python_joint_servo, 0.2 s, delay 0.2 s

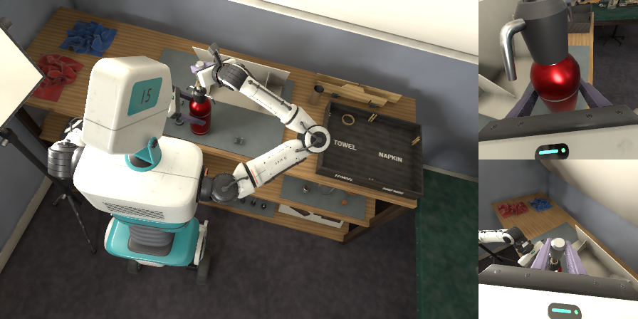R joints 115 55 -78 123 91 -63 -144, 472 -79 396, 60 53 -60, 66 -75 0, 33. L joints 42 22 -47 106 67 -62 160, 468 -86 126, 19 -80 -56, -97 -23 0, 93. Torso joints 360. Base. Camera -316 -244 1271, 46 -3 -89, 14 -98 10
right.servo_j([2.005, 0.955, -1.365, 2.142, 1.596, -1.103, -2.515])
right.gripper.move(0.033)
left.servo_j([0.734, 0.392, -0.828, 1.853, 1.174, -1.086, 2.793])
left.gripper.move(0.093)
torso.move(0.360)
base.move(0.000, 0.000, 0.000)

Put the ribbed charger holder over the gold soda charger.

right.servo_j([1.954, 0.973, -1.390, 2.200, 1.518, -1.062, -2.474])
right.gripper.move(0.000)
left.servo_j([0.734, 0.391, -0.829, 1.851, 1.174, -1.087, 2.793])
left.gripper.move(0.083)
